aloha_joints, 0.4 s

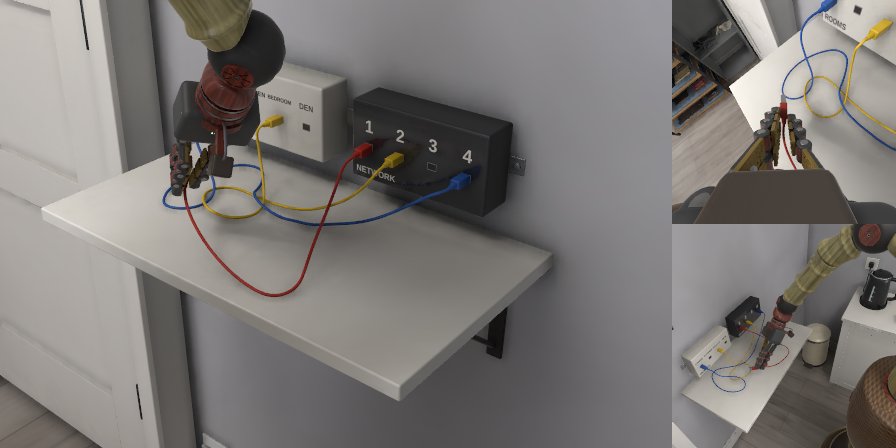R joints 2 7 59 80 60 47 -109, 576 159 91, 10 62 -77, 87 -43 -23, 11. Torso joints 282. Camera -1 -715 582, 61 63 -48, 72 -70 0
[0.030, 0.116, 1.038, 1.391, 1.042, 0.815, -1.897, 0.08, 0.282]

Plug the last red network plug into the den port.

[0.136, 0.252, 1.035, 1.306, 1.262, 1.013, -1.791, 0.00, 0.282]
